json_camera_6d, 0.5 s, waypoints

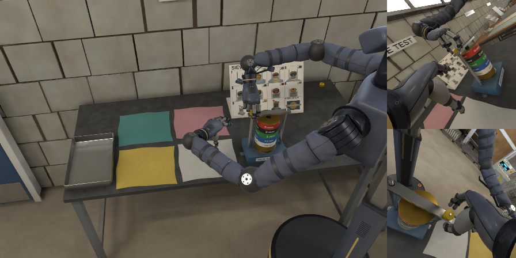R 274 -79 1576, 3 73 69, 10 68 -73, 45, tips 15 17 124, 24 77 125, 6 77 125, -10 40 66, -21 39 60. L 135 23 1568, 40 29 87, -52 85 -4, 96, tips 15 12 123, 21 -106 124, 4 -106 125, -13 -107 122, -28 -104 102. Base. Camera 1324, -3 -72 -69
{"right": {"position": [0.274, -0.079, 1.576], "rotation": [0.995, -0.088, 0.049, 0.096, 0.681, -0.726], "gripper": 0.045, "thumb": [0.015, 0.017, 0.124], "index": [0.024, 0.077, 0.125], "middle": [0.006, 0.077, 0.125], "ring": [-0.010, 0.040, 0.066], "little": [-0.021, 0.039, 0.060]}, "left": {"position": [0.135, 0.023, 1.568], "rotation": [0.749, 0.441, -0.494, -0.525, 0.851, -0.036], "gripper": 0.096, "thumb": [0.015, 0.012, 0.123], "index": [0.021, -0.106, 0.124], "middle": [0.004, -0.106, 0.125], "ring": [-0.013, -0.107, 0.122], "little": [-0.028, -0.104, 0.102]}, "base": [0.000, 0.000, 0.000]}

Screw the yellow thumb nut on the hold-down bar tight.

{"right": {"position": [0.274, -0.080, 1.577], "rotation": [0.995, -0.087, 0.047, 0.093, 0.682, -0.725], "gripper": 0.035, "thumb": [0.015, 0.022, 0.124], "index": [0.024, 0.072, 0.125], "middle": [0.006, 0.071, 0.125], "ring": [-0.010, 0.040, 0.065], "little": [-0.021, 0.039, 0.060]}, "left": {"position": [0.135, 0.023, 1.568], "rotation": [0.749, 0.441, -0.495, -0.525, 0.851, -0.035], "gripper": 0.096, "thumb": [0.015, 0.012, 0.123], "index": [0.021, -0.106, 0.124], "middle": [0.004, -0.106, 0.125], "ring": [-0.013, -0.107, 0.122], "little": [-0.028, -0.104, 0.102]}, "base": [0.000, 0.000, 0.000]}
